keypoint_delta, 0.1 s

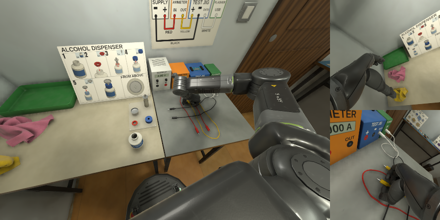R 167 517 462, -3 99 10, 94 0 35, 12, tips 17 28 106, 18 66 108, 6 44 74, -10 40 66, -22 39 60. L -525 35 163, 0 100 0, 40 0 -92, 96, tips 15 12 123, 21 -106 124, 4 -106 125, -13 -107 122, -28 -104 102. Base. Head -24 48. Camera 514, 2 79 62, 100 -3 0

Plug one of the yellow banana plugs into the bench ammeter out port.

R500502500497500498505500501t500500500i499499500m500500499r500501499l500500500 L500500500 B500500500
